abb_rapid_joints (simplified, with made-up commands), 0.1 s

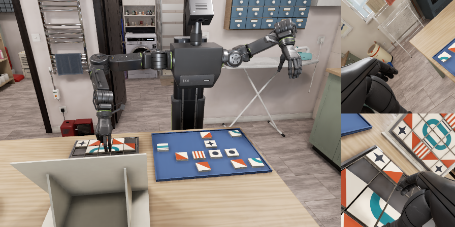R joints 96 88 -111 104 74 -43 22, 474 -457 912, -5 -1 -100, 100 1 -5, 65, tips 12 1 105, 20 78 105, 5 78 105, -9 34 49, -19 34 44. L joints 9 112 17 124 100 -70 41, 417 322 1187, 0 0 -100, -100 -1 0, 81, tips 13 10 103, 18 -89 104, 3 -90 105, -11 -90 102, -24 -88 86. Torso joints 718. Base. Camera 1355 -296 1475, -89 11 -44, 12 99 0
T_ROB_R: MoveAbsJ [96.1,88.4,-111.5,103.5,73.6,-42.5,21.8], v10, fine, tool0;
T_ROB_R: g_MoveTo 64.8;
T_ROB_R: Set_thumb [12.0,1.0,104.5];
T_ROB_R: Set_index [19.9,78.4,105.1];
T_ROB_R: Set_middle [5.2,78.3,105.0];
T_ROB_R: Set_ring [-8.8,34.2,49.4];
T_ROB_R: Set_little [-18.6,34.3,44.5];
T_ROB_L: MoveAbsJ [9.2,112.3,17.5,123.5,100.1,-69.6,40.8], v10, fine, tool0;
T_ROB_L: g_MoveTo 80.6;
T_ROB_L: Set_thumb [12.7,10.4,103.3];
T_ROB_L: Set_index [17.7,-89.0,104.2];
T_ROB_L: Set_middle [3.3,-89.5,105.2];
T_ROB_L: Set_ring [-10.5,-90.1,102.1];
T_ROB_L: Set_little [-23.7,-87.9,85.7];
Set_torso [717.7];
Set_base [0.0,0.0,0.0];

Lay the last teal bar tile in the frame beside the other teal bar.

T_ROB_R: MoveAbsJ [92.9,86.6,-111.9,110.3,52.9,-34.0,43.5], v300, fine, tool0;
T_ROB_R: g_MoveTo 67.6;
T_ROB_R: Set_thumb [12.2,-0.5,104.4];
T_ROB_R: Set_index [19.8,79.4,105.0];
T_ROB_R: Set_middle [5.2,79.4,105.0];
T_ROB_R: Set_ring [-8.8,34.0,52.7];
T_ROB_R: Set_little [-18.0,33.2,47.1];
T_ROB_L: MoveAbsJ [9.1,112.4,17.5,123.5,100.1,-69.5,40.8], v10, fine, tool0;
